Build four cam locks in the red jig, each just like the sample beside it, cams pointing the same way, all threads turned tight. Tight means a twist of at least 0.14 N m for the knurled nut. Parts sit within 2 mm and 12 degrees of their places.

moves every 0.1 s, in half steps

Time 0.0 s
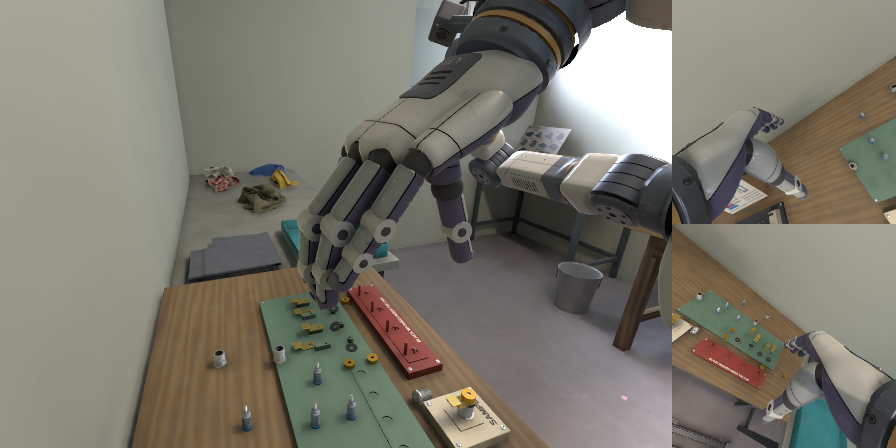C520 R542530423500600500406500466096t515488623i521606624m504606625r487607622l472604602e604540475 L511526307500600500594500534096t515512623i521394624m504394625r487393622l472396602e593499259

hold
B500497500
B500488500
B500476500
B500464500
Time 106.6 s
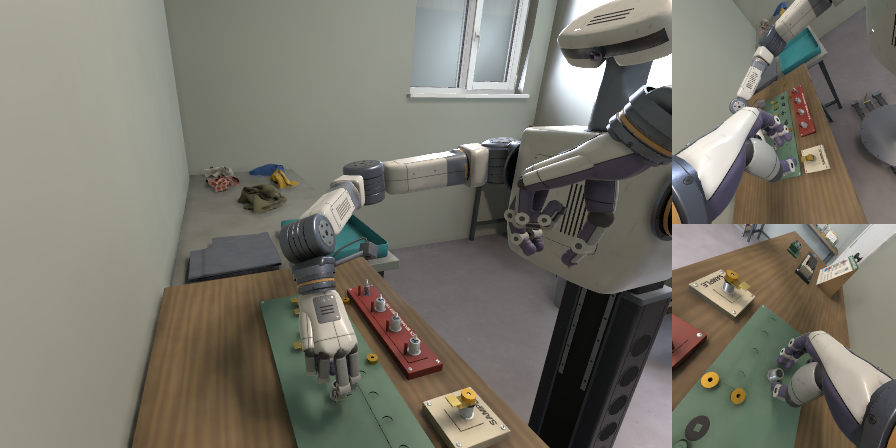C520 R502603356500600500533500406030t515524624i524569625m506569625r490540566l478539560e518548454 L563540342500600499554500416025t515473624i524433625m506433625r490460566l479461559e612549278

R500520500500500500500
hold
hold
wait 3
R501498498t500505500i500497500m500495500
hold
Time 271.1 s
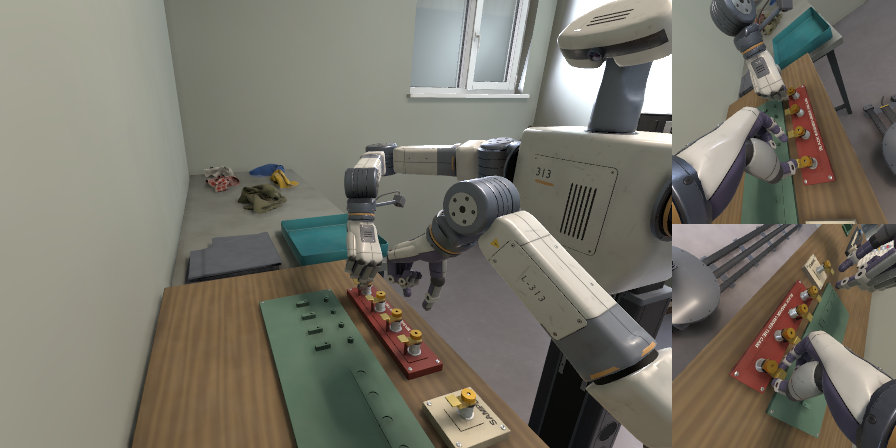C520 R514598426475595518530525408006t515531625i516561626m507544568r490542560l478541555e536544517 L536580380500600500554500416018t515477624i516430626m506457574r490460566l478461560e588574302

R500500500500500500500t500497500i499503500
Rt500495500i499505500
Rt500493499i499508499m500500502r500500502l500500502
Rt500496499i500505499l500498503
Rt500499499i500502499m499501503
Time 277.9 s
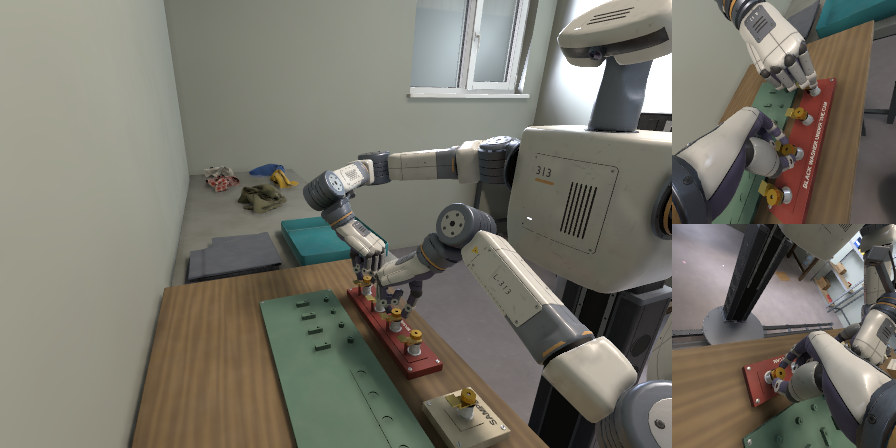C520 R519597428500600500589500454006t515532624i516563626m506543574r490540566l479539560e530549508 L531597395500600500589500454006t515468625i516436625m506456574r490460566l479461559e583578312

R500502500500546500500t500504499i500495499m500500499r500500499l500500499 L498500499498546499500t500496499i500504499m500500499
R500502500500584500500t501508498i501491497m500500497r500500497l500500497 L500502500498584499500t500492498i501508498m500500497r500500497l500500498
R499500502500608500500e559480579 L500500500500608500500t500490497e497474481
R499500502500616500500t502509498m500500497r500500497l501500497 L500500500502616499500i501508498m500500497r500500497l501500497
R499500502498612499500m500500497r500500497l501501497 L498500499502612499500m500500497r500500497
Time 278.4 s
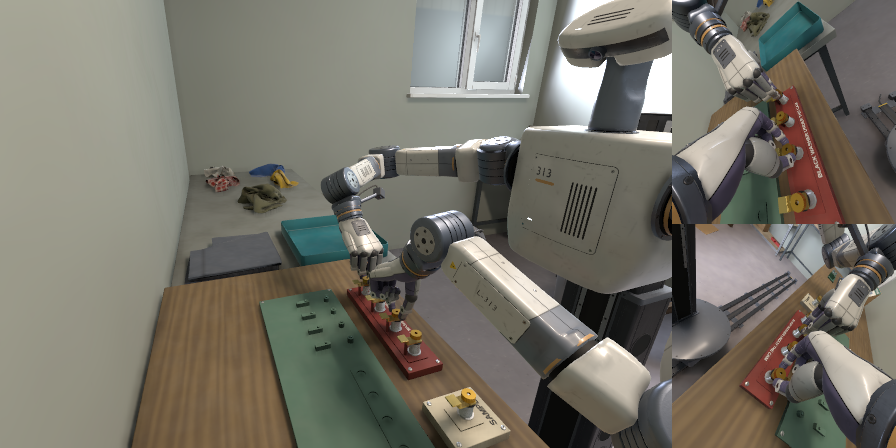C520 R519597428500600501539501408005t514532624i515561625m506543571r491540563l479539557e541546522 L531597394500600499539499408005t516467624i515438626m506456571r490460563l479461557e582573308

R500500500498600501500m500500497 L498498501502600501500t500492498m500500497r500500497l501499498
R500500500498594501500m500500497r499500497l500500498 L500500500500594500500m500500497r500500497l500500498
R500500500500588500500m500500497r499500497l500500498 L500500500500590500500
R502500501500588500500 L500500500500588500500m500500497r500499497l500500498
R501500498499570502500m500500497r500501497l500501498 L500498500500570500500
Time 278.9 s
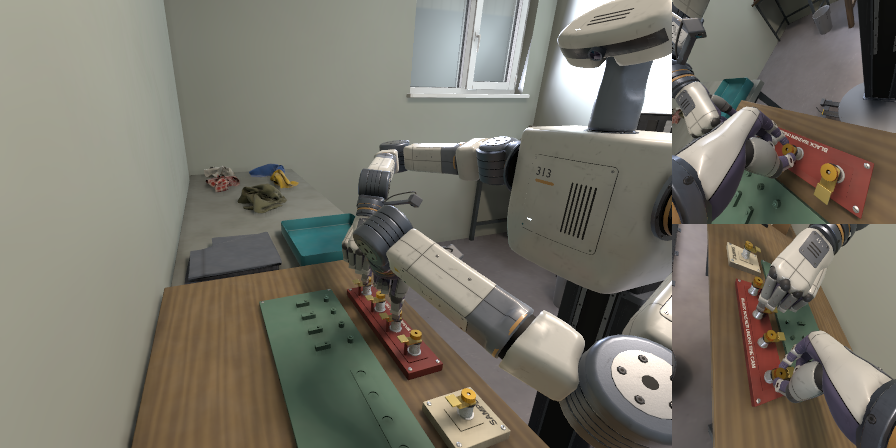C520 R519597428500600501460501408005t514533624i515562625m506544567r490540559l479540553e549544530 L531597394500600500460500409005t516467624i515438626m506456567r490460559l479460554e572569318

R499498498498540501500 L500500500500538500500
Rm500500497 L500500500m500500497r500499498l500499498
R500500500
R500500500m500501498r500502499l500501499
Rt502506498i501494498r500501499 Lt499493498i501506498m500499499
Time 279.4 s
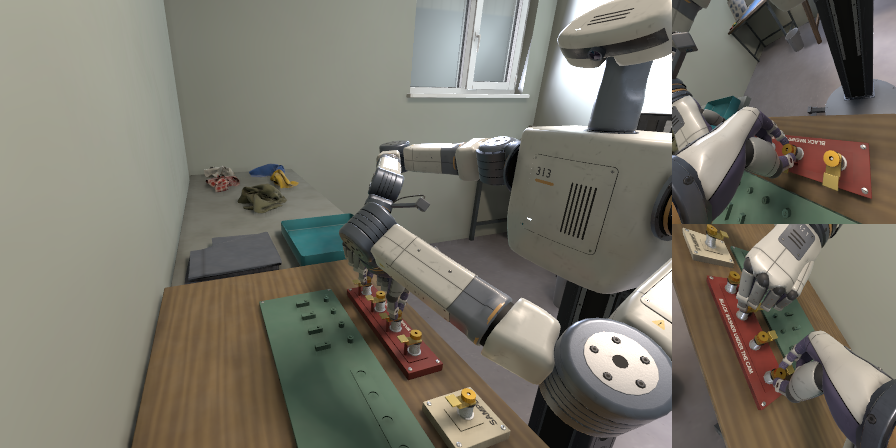C520 R519597428500600500445500417005t514533624i515562625m506544563r490542556l478541551e549545530 L531597395500600500445500417005t516467624i515438626m506456563r490459557l478459552e570567321

R500500500500498500500t500502500i500498500m500500501r499500500l500500501 L500500500500498500500t500498499i501502499m500500501
R500500500500490500500t500499500i500501500r500499501l500499501 L500500500500492500500t500501500i500499500r500500501l500500501
R500500500500464500500t500497500i500503500 L500500500500464500500t500503500i499497500
R500500500500434500500t500497500i500503500 L500500500500434500500t500504500i499496500
R500500500500416500500i500502500 L500500500500416500500
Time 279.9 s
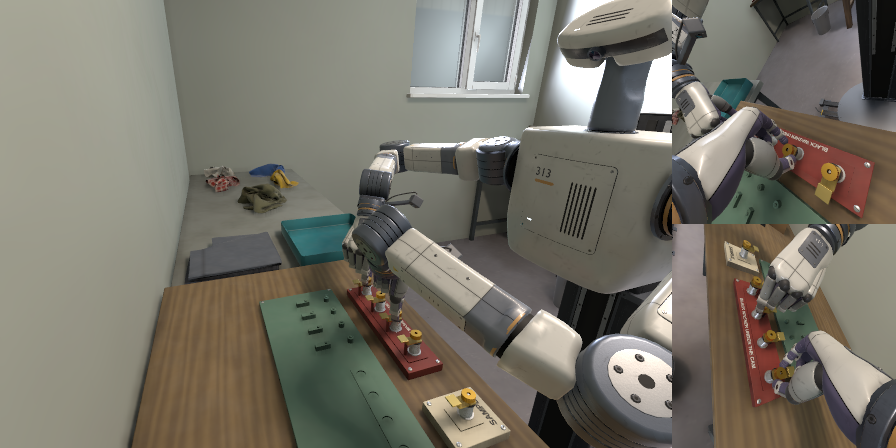C520 R519597428500600500472500404010t514529624i515565625m506544564r490541557l478541552e549544530 L531597395500600499472499404011t515471624i515434625m506456564r490459557l478459552e573569317

R499500498500410500500 L500500500500410500500i500499500m500500501
R498500499500406500500t501499500m500500502r500500502l500500502 L500500500500406500500m500501505r500502503l500500502
R500500500500400500500t501499500m500497504r500501504l501498503 L500500500500400500500m500500504r500501506l501503503
R500498500500392500500m500499507r500499505l501499505 L500500500501394502500m500500503l501502504
R501500498500386500500m500501505r500499503 L500500500501388502500m500500502
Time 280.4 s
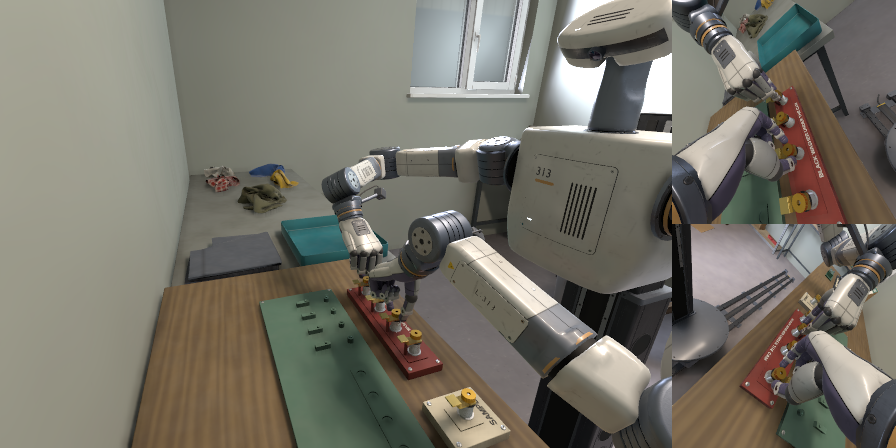C520 R519597428500600500555500416011t515528624i515566625m506542569r490541562l479539556e540548521 L531597395500600499555499416012t515472624i515433625m507456568r491460563l479461556e582573307

R501500498500382500500m500501503r500500502l500500503 L500500500502384501500m500500502r500500502l500500502
R500500500500402500500m500500502r500500502 L500500500502402501500m500500502r500500502l500500502
R500500500500446500500m500500502l500500502 L499498502502444501500m500500502
R499500502502482501500m500500502r500500502 Lm500500502r499500502l500500502
Rm500500502r500500502 Lm500500502
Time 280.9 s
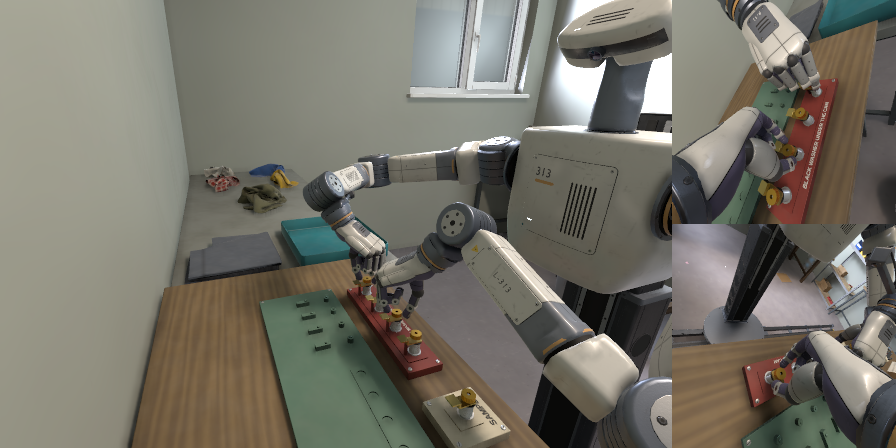C520 R519597428500600500590500457011t515528624i515566625m506543573r490540565l478539559e530551507 L531597395500600500590500457012t515472624i515433625m507457571r490460566l479461559e582577311

R500500500m500501502 Lm500500502r500500501
Rt500505500i500495500 L498502499t499496500i500505500m500500503
R500500500500502500500 L498502499498502499500
R500500500500506500500t500505500i500495500 L500502500498504499500t500496500i501506500
R500500500500512500500t500501500i500498500 L500500500500512500500t500501500i501506500
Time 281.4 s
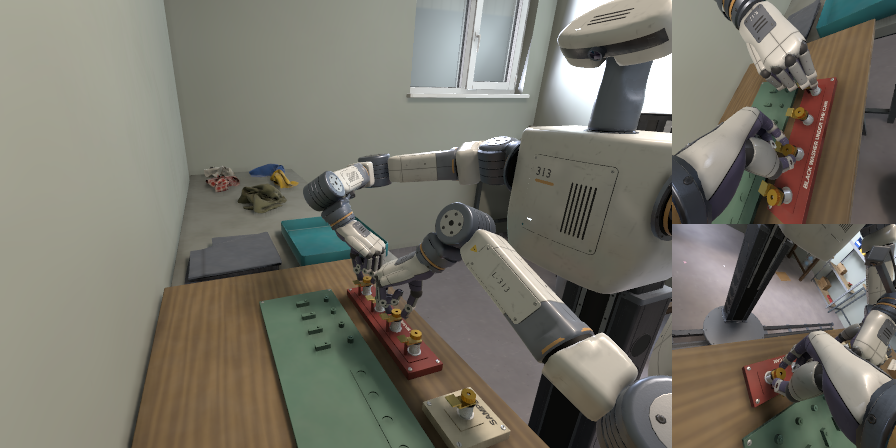C520 R519597428500600500589500455007t515531625i515563626m506544574r490540566l478539559e530551508 L531597395500600499589500455007t515469624i515438626m507457575r490460566l478461559e582577311

R500502500500524500500t501505498i501494498m500500499r500500499 L500500500500524500500t500498499i500503499
R500502500500556500500t501509497i502490497m500500497r500500497l501500497e528490543 L501500498500556500500t501493498i501506498m500500498r500500498l500499499
R500500500500588500500 L501502498500588500500t501490497i501507497m500500497r500500497l501500497
R499500502500610500500m500500497r500500497 L501500498500608500500t500491498m500500497l501499497e496472484
R499500502498616499500m500500497r500500497l501500498 L500500500501614498500i501509497m500500497r500500497
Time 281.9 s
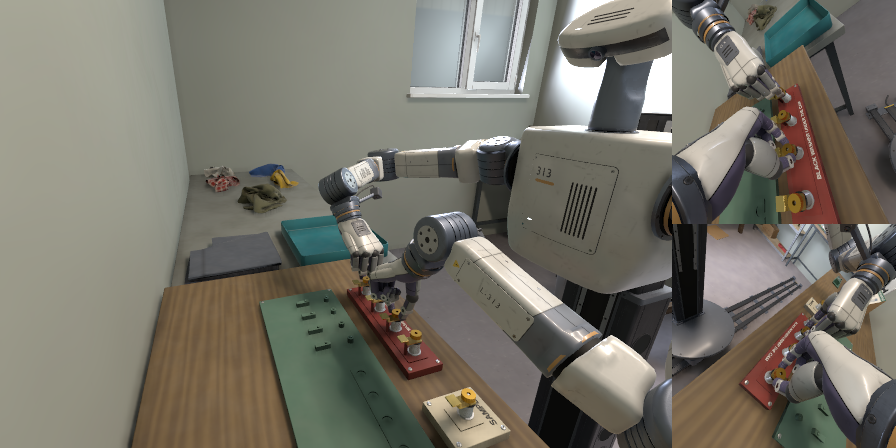C520 R519597428500600501544501410005t514532624i516561626m507544571r491540562l479539556e538549519 L531597394500600499545499411005t516467624i515438625m507457572r490460563l479461557e583572306

R499500502498610501500m500500497l500500498 L499498502501610498500m500500497r500500497l501499498
R500500500498600501500t502508498m500500497r500500497l500500498 L498498499502600499500t500493498m500500497r500500497l500500498
R500500500499592502500m500500497l500500498 L500500500502592501500m500500497r500500497l500500498
R502500501500588500500m500500497r499501497l500501498 L500500500500590500500
R502500501500588500500 L500500500500588500500m500500497r500499497l500499498
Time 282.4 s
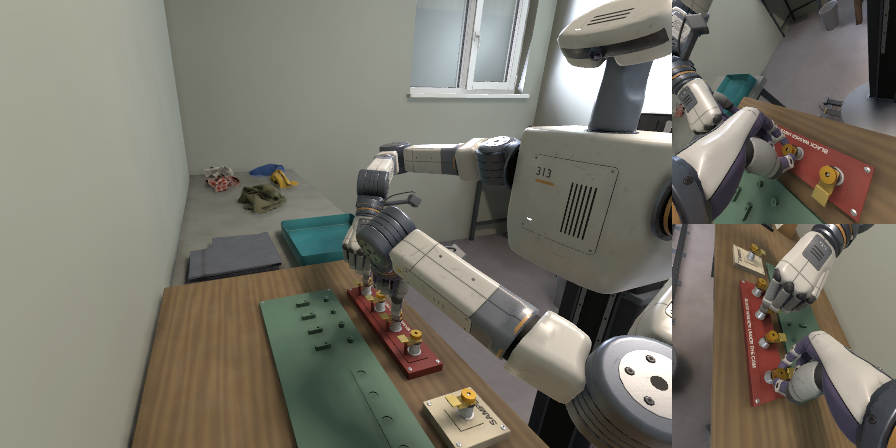C520 R519597428500600501464501407005t515532624i516561626m507544566r490541558l479540553e549545530 L531597394500600499464499407005t515468624i515439625m507456568r491460559l479460554e574568315

R500500500498564499500m500500497l500501498 L500498500500564500500
R498500499498532501500 L500498500500532500500m500500497l500499498
Rt502508498m500501498r500501499l500501499 Lm500500497r499499498l500499498
hold
hold
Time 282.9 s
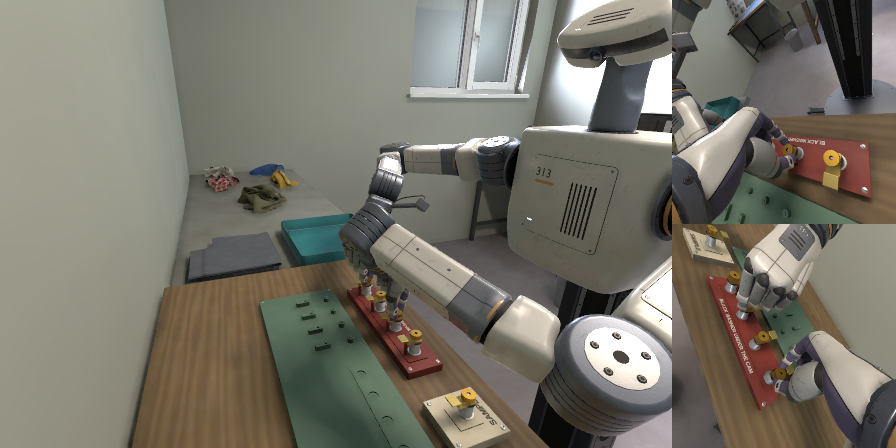C520 R519597428500600500445499417006t515532624i516561626m507545563r490542557l478541551e549546530 L531597394500600500444500417005t516468624i515439625m507456563r490459556l478458551e569566321

Rt503509498r500501499 Lt499492498m499499499r500498499
Rt502505499i500495499 L500500500500498500500t500495499i501505499m500499500r500499500
R500500500500498500500t500501500i500499500r500499500 L500500500500496500500t500499500i500501500m500500501r500501500
R500500500500484500500t499498500i500502500r500499501 L500500500500484500500t500502500i500498500m500501501
R500500500501452498500t499496500i500504500 L500500500500454500500t500503500i500497500m500501500r500501500
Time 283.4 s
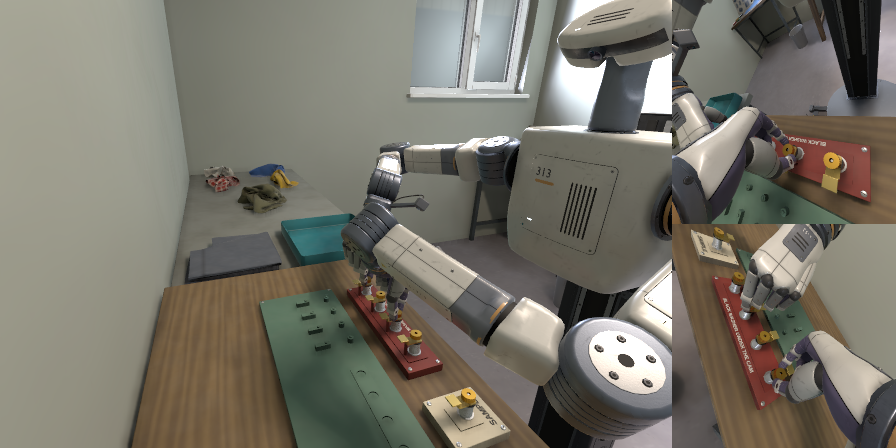C520 R519597428500600500451500413008t515530624i516563626m507545563r490541557l478542551e549546530 L531597395500600499451499413008t515470624i515437625m507456564r490459556l478458551e570566320

R500500500502424499500t500497500 L500500500500424500500
R501500498500410500500 L501500498500408500500m500500501r500500501l500500501
R501500498499404502500m500499503r500500502l500499501 L501500498500406500500t500501500i500499500m500500505r500502503l500501504
R500500500498400499500m500499506r500499504l500500503 L500502500500402500500m500500506r500501506l500501503
R500500500500394500500i499500500m500498507r500499503l500499503 L499502502501394502500e539534478
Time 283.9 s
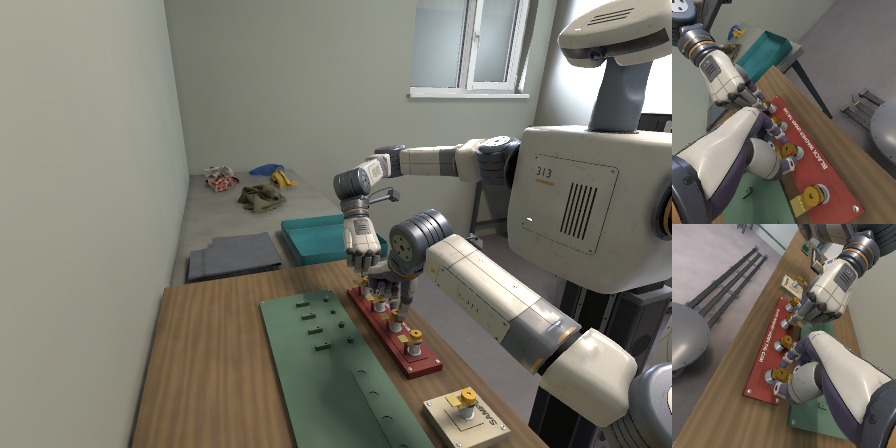C520 R519597428500600500528500404012t515528624i516566626m507544567r490541560l478541553e544547525 L531597394500600499529499404011t515472624i515434626m507457568r490460561l478459554e580570308

R500500500500388500500m500500505r500499506l501497504 L501500502501388502500t500501500m500500505l500500502e530544498
R501500498500382500500m499501504l501498504 L502500501502382501500m499500505r500500502
R499498498501384498500m500500502r500500504l501499503 L500498500502386501500m499500503r500500502l501502503
R498498499500422500500m500500502 L498498499502424501500m500500502r500500502l501502503
Rm500500502r500500501l500500502 L498500499500466500500r500500502l501501503
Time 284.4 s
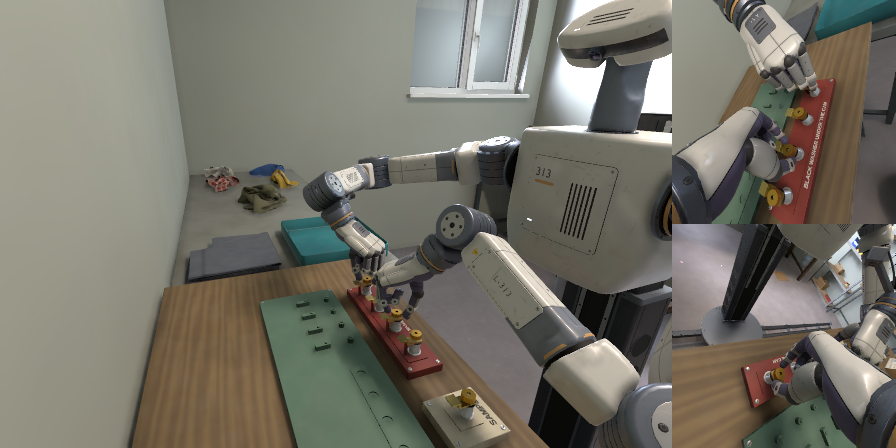C520 R519597427500600499590499456012t515528624i515566626m507543572r490540565l479539558e531552508 L531597394500600501590501456011t515472624i516434626m506457573r490460564l479461558e583579311

R501500502502494501500 Lr500500502
L501500502
Rm500500501 Ll500500501
R498502499500502500500t500505500i500493500 L498500499498502499500t500496500i500505500
R498502499500504500500 L500500500498504499500
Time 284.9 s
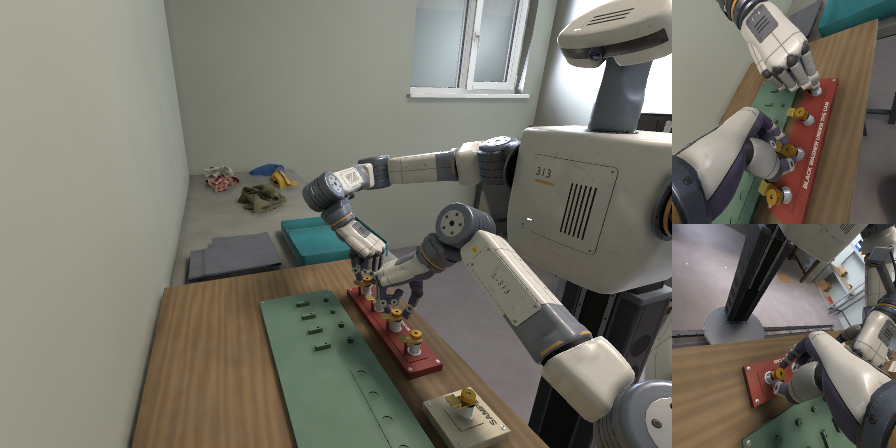C520 R519597428500600500590500457008t515530625i515563626m506544574r490540566l479539559e530552507 L531597394500600500590500457009t515471624i516437626m507457574r490460566l479461560e582579312

R500500500500510500500t500505500i501492500 L500500500500510500500t500496500i500506500
R500500500500516500500t501501500i501496499 L500500500500516500500t500499500i500502500
R500500500500542500500t501506498i501492497m500500499r500501499l500501499 L501502498500542500500t500497499i501505498
R499502502499580502500t501510497i501489496m500500497r500500497l501500497 L500502500500580500500t501492498i502509497m500500497r500500497l500500497
R499502502499608502500i501490497l501501497e559478581 L500500500500608500500t500492498l501500497
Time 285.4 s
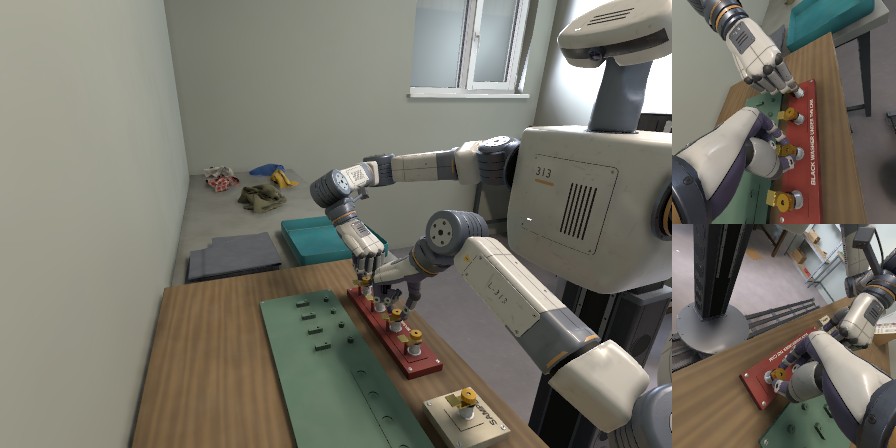C520 R519597428500600500566500425006t514531624i515560626m506544572r490540564l479539557e535552514 L531597394500600499566499425006t516469624i516439625m507457572r490460564l479461558e583576309

R499500502500616500500m500500497r500500497 L500498500500616500500m500500497r500500497e485472496
R499500502498612499500m500500497r500500497l501501498 L500500500501612498500m500500497r500500497l501499497
R500500500498604499500t502509498m500500497r500500497l500500498 L500500500502604499500i501509497m500500497
R500500500498598501500 L500498500502598499500m500500497r500500497
R502500501500594500500m500500497r500500497l500500498 L500498500500594500500m500500497r500500497l500500498
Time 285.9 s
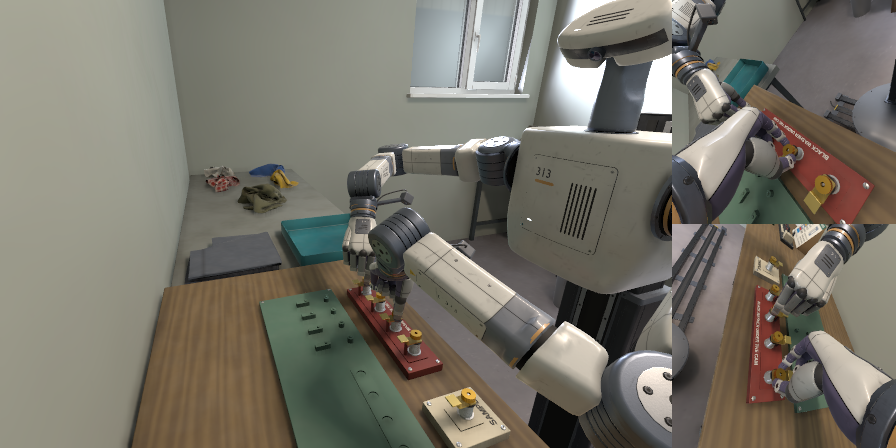C520 R519597428500600500481500402006t515531625i515560626m507544569r490540560l479540554e548546528 L531597395500600500481500402005t515469624i516439625m507457568r490460560l479460554e576570313

R502500501500588500500 L500500500500590500500
R500500500500570500500m500500497r500501498l500501498 L500500500500570500500m500500497r500499498l500500498
R500500500498538501500 L500500500500536500500
Rm500500497r499501499l500501498
R500500500500502500500 L500498500500502500500t500492498i501508498m500499498r500499499l500499499
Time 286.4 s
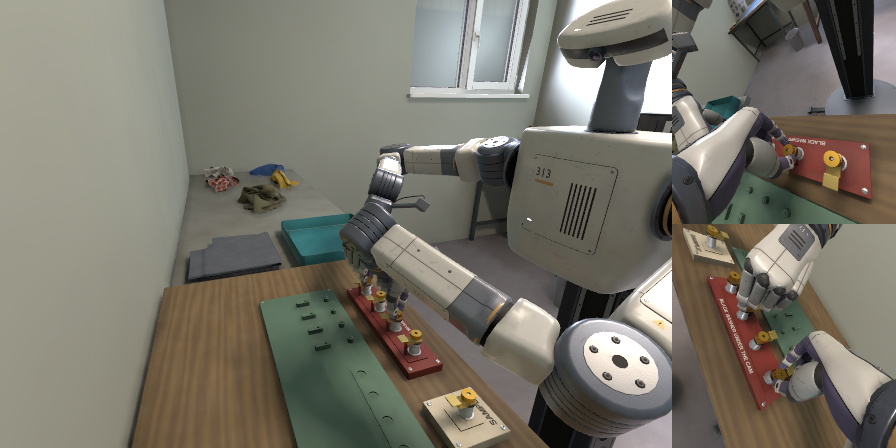C520 R519597428500600499445499417006t514531625i515560626m507544564r490541557l478541552e549547530 L531597395500600500445500416006t515469624i516440625m507457564r490459558l479460552e570567321

Rm500501498r500501499l500501499
R500500500
L500500500m500499499r499499499l500499499
Rt502506498i501493498 Lt500495498i501506498
R500500500500498500500t500502500i500498500 L500500500500498500500t500498500i500502500r501500500l500500501
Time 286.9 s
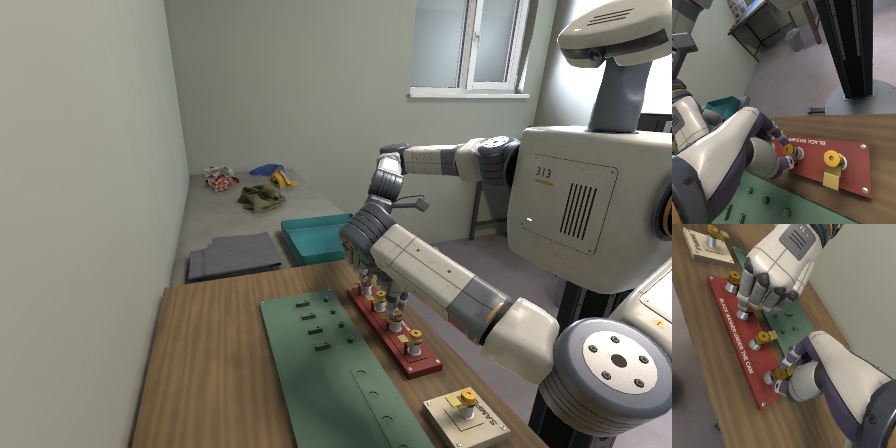C520 R519597428500600500445500416007t514531624i515560626m507545563r490542557l478542551e549547530 L531597395500600500445500417007t515469624i516439625m507455562r490458556l478458551e570567321

R500500500500490500500t500499500i500501500 L500500500500488500500t500501500i500499500m500501501r501501501l500501501
R502500501500460500500t500497500i500503500 L500500500500458500500t500503500i500496500
R500502500502430501500t500495499i499506499m500499501r500500501 L500502500499428502500t500504500
R500500500500412500500t500496500i499506499m500499505r500499502l500499501 L500500500499412502500t500503500
R499500498500404500500t501499500i500503499m500500505r500499506l501498505 L500500500500406500500t500501500i500498500m500501503r499501502l501501502
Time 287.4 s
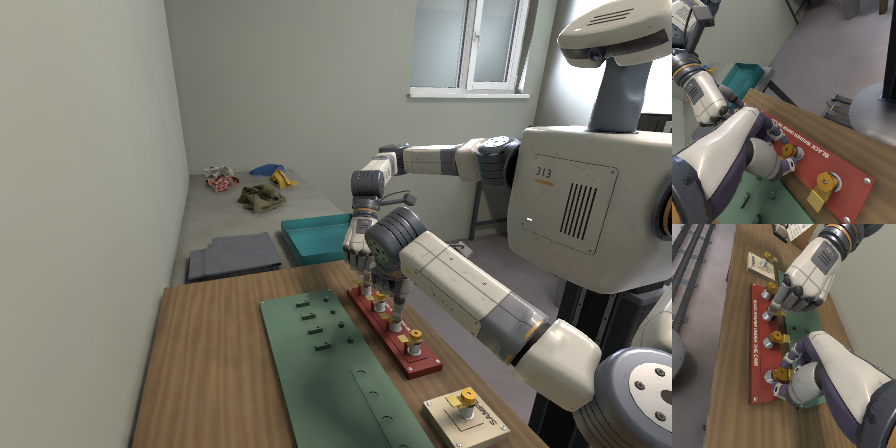C520 R519597428500600500490500400014t514526624i515567625m507544566r491541558l478541552e548546529 L531597395499600499491499400012t515473624i516435626m507456563r491459557l478459552e576570314

R498498499500402500500m500500504r500499505l500498504 L500500500500404500500m500500506r499501506l501502503
R500500500500394500500i500499500m500498504l500500504 L500500500502396501500m499501507l501501505
R500500500500388500500t500501500m499498504r500500502l500499504 L500500500502390501500m499500504
R501500498500384500500m499499504r500500502l501499504 L500500500502384501500m500500502r500500502l500500502
R501498498500386500500i500499500 L500500500500386500500m500500502r500500502l500500502
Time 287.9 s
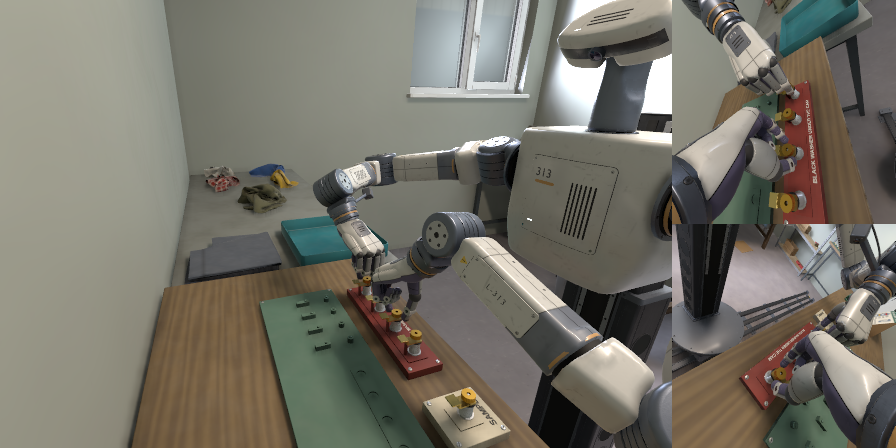C520 R519597428499600500574500433012t515527624i515567625m506542572r491540564l479539559e536552516 L531597394500600499574499433012t515473624i516434626m506457570r490460564l479461557e583574307

R500500500501414498500r500500502 L499498502501414502500r500500502
R500500500501456498500m500501502 L499498502501456502500m500500502l500500502
Lm500500502
hold
Lm500499502
Lr500500501
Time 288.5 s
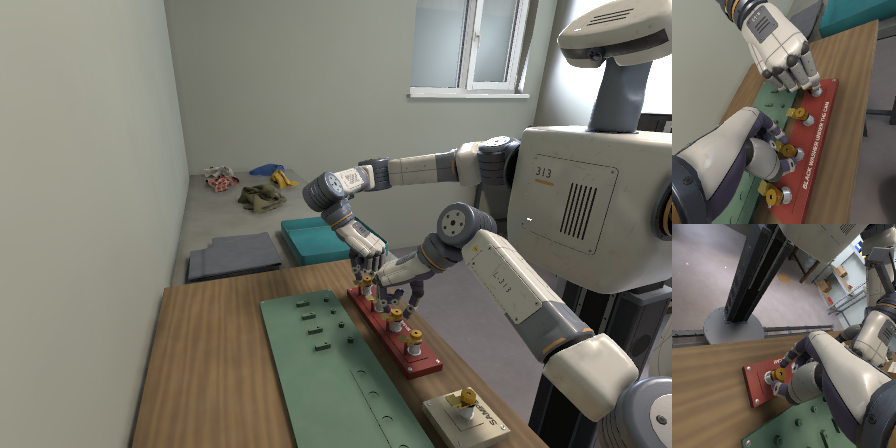C520 R519597428500600500590499457012t515528624i515567625m506543574r491540565l479539559e531554507 L531597395499600500590501457012t515473624i516434626m506457574r490460566l478461559e582577311

Rt500505500i500495500 Lt500495500i500505500
R500500500500504500500 L500500500498504499500
R500500500500508500500t500505500i500495500 L500500500498508499500i500505500
R499500502500516500500t500502500i501494500 L500500500500516500500i500506500
R499502502502534501500t500503499i500496499 L500502500501534498500t500497499i500505499m500500499r500499499
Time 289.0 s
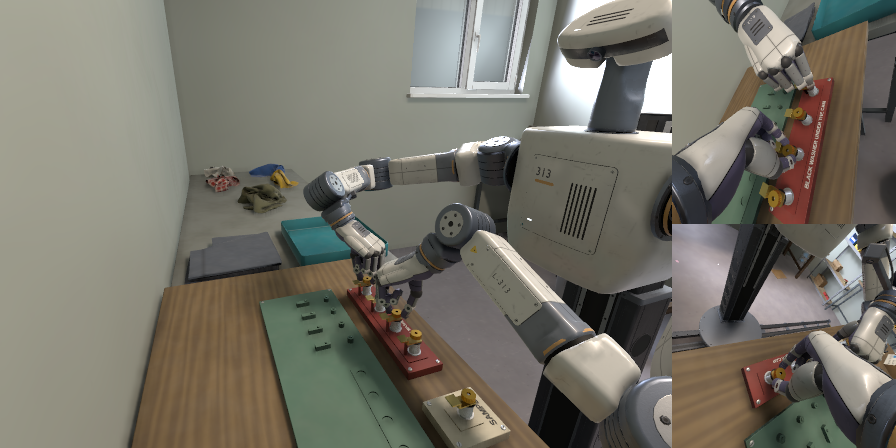C520 R519597428500600500587500450006t515531625i515562626m506543574r491540565l479539559e531554508 L531597395499600499587500450007t515469625i515439626m507456574r490460566l478461559e582576310

R500502500502570501500t501508497i501492497m500500498r499500498l500501498 L501502498501568498500t500492498i501508497m500500497r500500497l501499498
R500502500500600500500t501510497i501492497m500500497r500500497l501500497e554484575 L501502498501598498500t500491497
R499500502498612501500m500500497l501500497 L500500500500612500500t500490498i502510497m500500497r500500497l501499497
R499500502498614501500i501492498m500500497r500500497l501500497 L500500500500614500500m500500497r500500497e478480511
R500500500499606502500m500500497r500500497 L500500500502608501500m500500497r500500497l500500498
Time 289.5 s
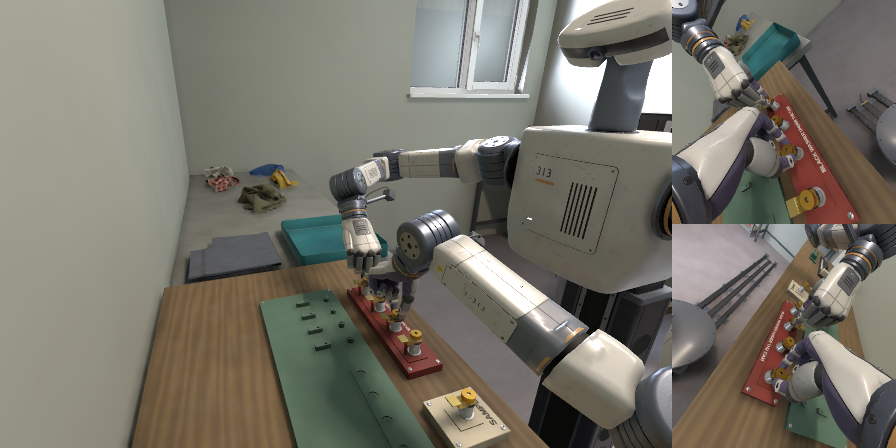C520 R519597428500600501519501402005t514532624i515561625m506544570r490540561l479539556e543550524 L531597395500600499520499402005t516468625i516439626m507456570r490460562l479460556e581570307

R500500500498600499500t502509498m500500497l500500498 L498500499502600499500m500500497r500500497l500500498
R500500500498594499500m500500497r500500497l500500498 L498500499501594498500
R502500501500590500500 L500500500500590500500m500500497r500499497l500499498
R502500501500578500500m500500497r499501498l500501498 L500500500500578500500
R500500500498548501500 L500500500500548500500m500500497r500499498l500499498
